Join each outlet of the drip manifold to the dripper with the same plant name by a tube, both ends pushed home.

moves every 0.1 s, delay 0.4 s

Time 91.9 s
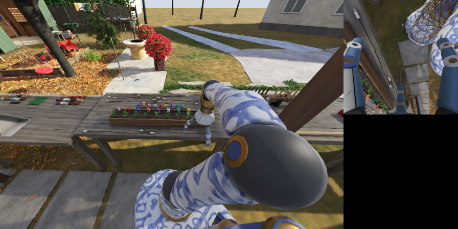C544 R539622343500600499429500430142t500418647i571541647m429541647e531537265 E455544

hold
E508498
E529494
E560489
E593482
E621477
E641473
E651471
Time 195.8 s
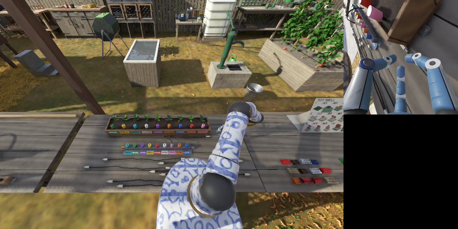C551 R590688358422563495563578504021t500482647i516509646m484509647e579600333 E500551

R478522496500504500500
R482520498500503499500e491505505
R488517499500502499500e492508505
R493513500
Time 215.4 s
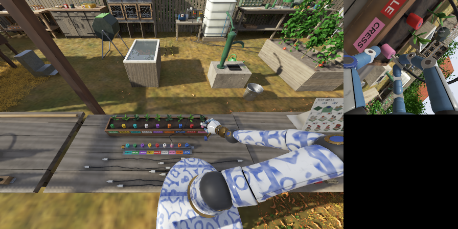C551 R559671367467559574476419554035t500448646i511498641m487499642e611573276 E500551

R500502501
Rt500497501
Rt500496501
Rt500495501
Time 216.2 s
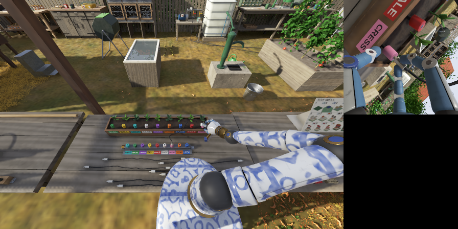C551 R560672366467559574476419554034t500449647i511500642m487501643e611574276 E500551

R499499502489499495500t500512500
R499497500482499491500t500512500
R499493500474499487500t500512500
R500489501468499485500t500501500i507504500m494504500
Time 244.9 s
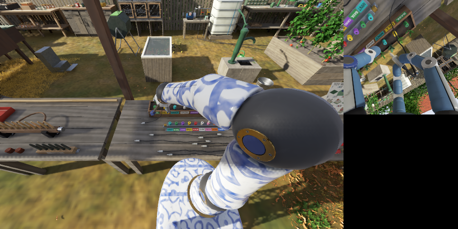C551 R491620370487578562462439569035t500448646i512498642m488497642e534531269 E500551

R525523505502500503500
R523523505502500503500e523506522
R523525505503499503500e527508525
R531533506504499504500e534513534
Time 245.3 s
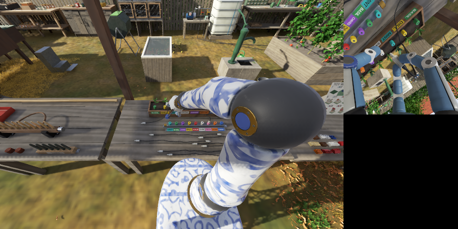C551 R506633373481577562465436569035t500448646i512498642m488497642e535532275 E500551

R537543506505499505500e543522543
R540550507506499505500
R538551507506499505500
R534552508505499505500
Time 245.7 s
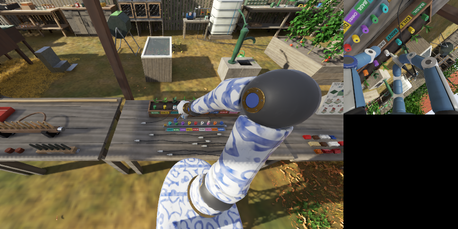C551 R516644376477573564468432565035t500448646i512498642m488497642e545534284 E500551

R529551509504499504500
R516543509
R503531507
R498516504
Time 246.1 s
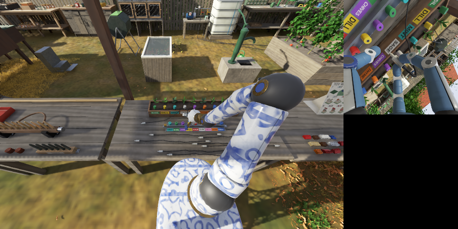C551 R531665379470565570473424559035t500448646i512498642m488497642e565547303 E500551

R499505501
hold
hold
hold
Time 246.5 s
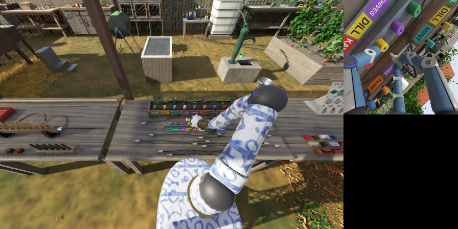C551 R537681382467562571474422557035t500448646i512498642m488497642e578565316 E500551

hold
R500501499502499500500
R500503497503499500500
R501505496503499500500
R501505497503499500500
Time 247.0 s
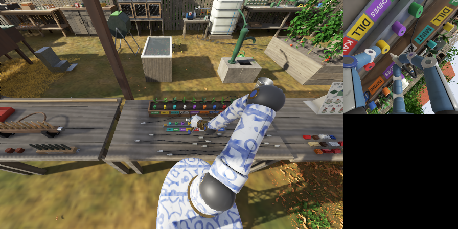C551 R536681382468562571474422557035t500448646i512498642m488497642e578566317 E500551

R501504499
R501504501501500500500
R500504503
R500505503
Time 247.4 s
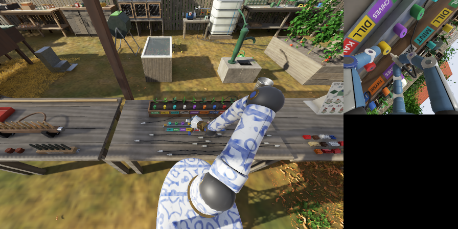C551 R536683381467560573473420554035t500448646i512498642m488497642e579568318 E500551

R500505501
R500504499
R500504498
R500505498
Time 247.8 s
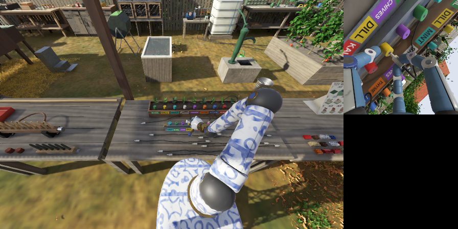C551 R537684382467559574473419552035t500448646i512498642m488497642e580571319 E500551

R500506499
R500506500
R500503500
R500501500
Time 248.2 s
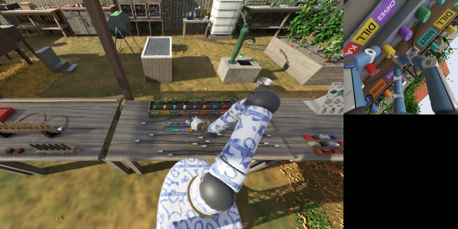C551 R537686382467558574473419552035t500448646i512499642m488499642e581573321 E500551

hold
hold
R500500501499499499500t500506500i504509504m496509504
R499500501496498498500t500511500
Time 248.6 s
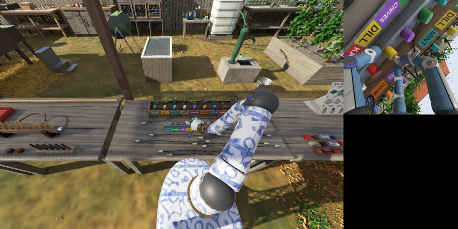C551 R537687381467558574473419552034t500448646i512500642m488500642e581574321 E500551

R499499501489497494500t500512500i504508504
R499497501483495489500t500512500
R500493500475492484500t500512500
R500490501470490481500t500512500
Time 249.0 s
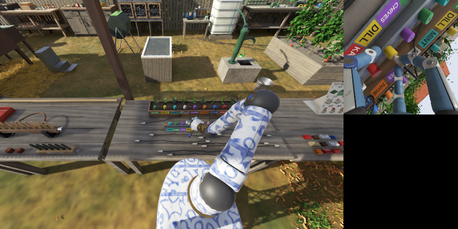C551 R537687381467559573473419552035t500449646i512501643m488501643e581573321 E500551

R499487502467489479500t500508500i509506500m491505500
R498487504467490479500
R497489506472492482500i508505500
R497493505479494486500
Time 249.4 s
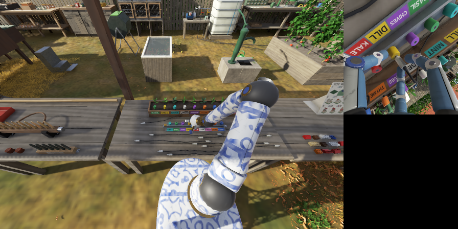C551 R537687381474583549454445569031t500466647i516509646m484509646e571563318 E500551

R498497503488496492500
hold
hold
hold
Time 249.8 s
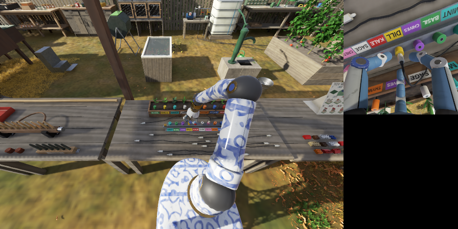C551 R537682381495600507435492575040t500472647i524514646m476513646e559560322 E500551

Rt500503500i498499500m502499500
Rt500505500i496498500m504498500
R501501500
Rt500505500i496498500m504498500
Rt500505500i496497500m504498500
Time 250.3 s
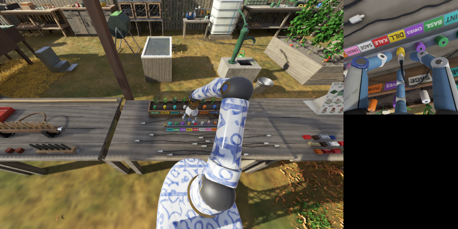C551 R537682381500600500433500574041t500472647i525514646m475514646e556563325 E500551

Rt500505500i496497500
Rt500505500i496497500m504498500
Rt500505500i496498500m504498500
R500501500t500505500i496498500m504498500
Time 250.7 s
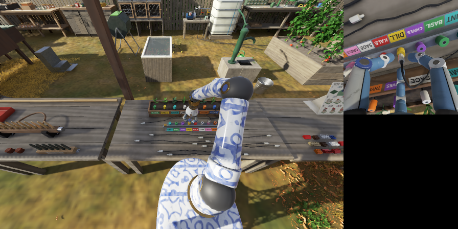C551 R537682381500600500433500574031t500477647i521512646m480512646e556563325 E500551

Rt500505500i496498500m504498500
Rt500505500i496498500m504498500
Rt500505500i496497500m504498500
Rt500505500i496497500m504497500
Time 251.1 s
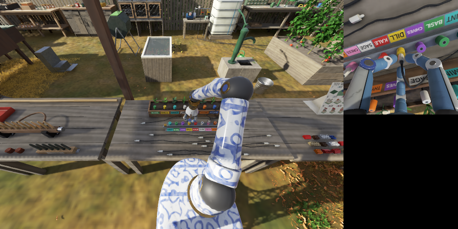C551 R537682381500600500433500574020t500484647i516509647m484510646e556563325 E500551

Rt500505500i495497500m504497500
Rt500503500i495498500m500499500
Rt500501499i498500499m501499499
R500502500t500506496i493496495m508495495
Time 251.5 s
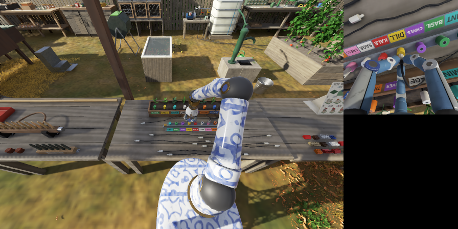C551 R537683382500600500433500574010t500490647i512507647m488507647e556564325 E500551

R501503500
R501504500i493496496m509495496
R501505500t500505498m508496497
R501507500
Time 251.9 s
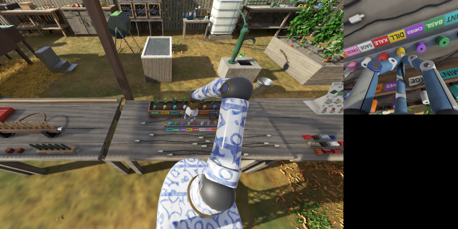C551 R537682382500600500433500574006t500492647i509505647m488507647e556564325 E500551

R500508500
R500509500
R500511500
R501512499
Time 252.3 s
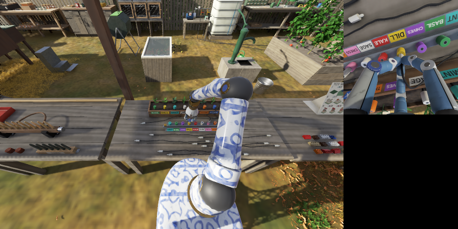C551 R538683382500600500433500574003t500493646i509504646m490506646e556564326 E500551

R500510499
R500511500
hold
hold
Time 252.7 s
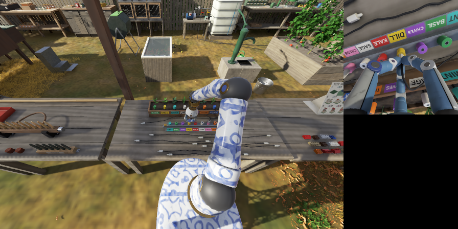C551 R537684382500600500433500574003t500493646i509504646m490506646e556565327 E500551

R500507500t500504498i494498498m506497497
R500505500t500499500i499500500m502499499
R500502500t500493500i504503500m498502500
R500498500t500491501i505504501m496503501
R500491499t500491501i506505501m496503501
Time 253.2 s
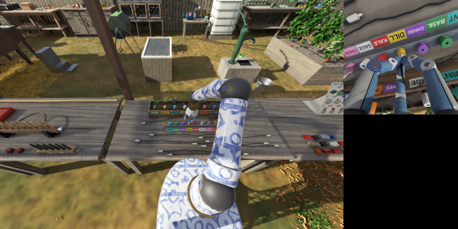C551 R537684382500600501433499574003t500493646i509504645m490505646e556565327 E500551

R500481499t500495500i504503501
R501471500t500499500i501501501
R500464500
R500453500
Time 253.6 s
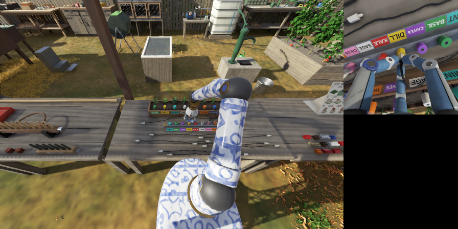C551 R537683382500600500433500574012t500486646i512506646m488507646e556564326 E500551

R500446500
R500453500
R500467499
R500483500
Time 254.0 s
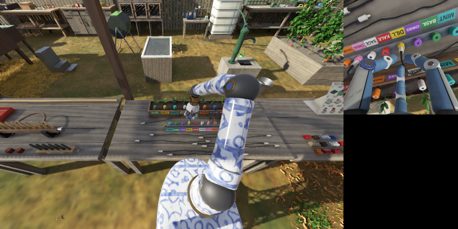C551 R537673382500600500433500574018t500483647i515508647m485508647e556558321 E500551

hold
hold
hold
hold
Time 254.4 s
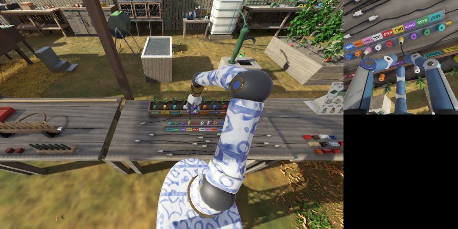C551 R538652381500600500433500574017t500483647i514508647m485508647e555550312 E500551

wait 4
B503500500
B511500500
R500501501 B521500500
B528501500
B529501500
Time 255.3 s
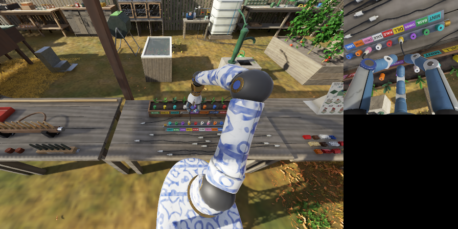C551 R538652382500600500433500574017t500483647i514508647m485508647e555550312 E500551

B526500500
B518500501
hold
hold
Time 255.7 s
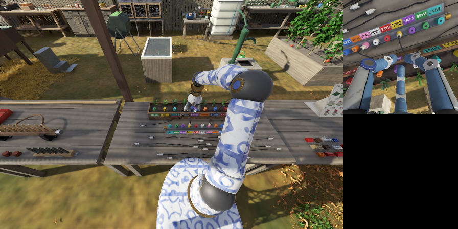C551 R537652382500600500433500574017t500483647i514508647m485508647e555550312 E500551

hold
hold
hold
hold
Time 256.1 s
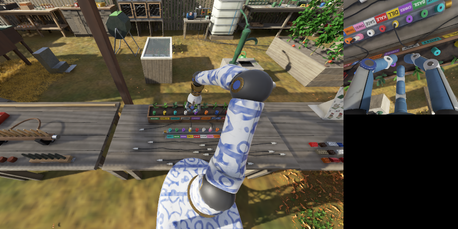C552 R538653381500600499433500574017t500483647i514508647m485508647e555550312 E500551

R499500500500501500500
R492502500497506501500
R483505499494513502500
R475507499491519503500
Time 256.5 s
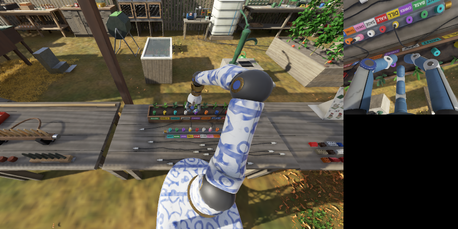C551 R538652382500600500433500574017t500483647i514508647m485508647e555550312 E500551

R471509499489523505500
R469510499489524507500
R469510499489523509500
R468509499488521511500
